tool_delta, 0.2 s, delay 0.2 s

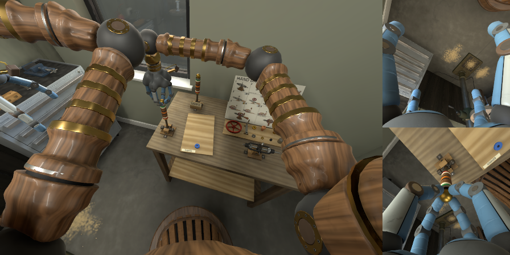R -158 487 567, 0 100 0, -17 0 -99, 21, tips 0 -20 179, 20 0 179, 0 20 179, -21 0 179. L -576 334 318, -2 100 5, 88 4 -47, 195, tips 0 110 179, 110 0 179, 0 -110 179, -110 0 179. Camera 761, 0 79 62, 100 0 0

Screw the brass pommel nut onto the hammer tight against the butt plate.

R500500499500500589485t500507497i490501495m499488494r511499495 L500500500500500500500
